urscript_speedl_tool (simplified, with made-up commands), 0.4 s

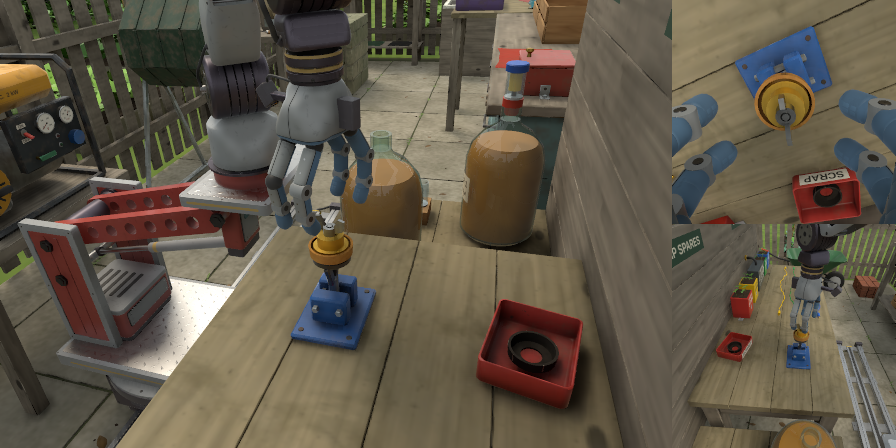R -27 274 503, 0 100 0, 63 0 78, 79, tips 18 -51 147, 18 44 147, -18 44 147, -18 -43 147. Base. Camera 452, -3 52 86, 100 5 0

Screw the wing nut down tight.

speedl(in_tool([-0.006, 0.003, 0.021, 0.00, 0.00, -0.30]), a=5)
rq_move(155)
set_thumb([0.000, 0.029, 0.000])
set_index([0.000, -0.035, 0.000])
set_middle([0.000, -0.036, 0.000])
set_ring([0.000, 0.035, 0.000])
set_base([0.000, 0.000, 0.000])
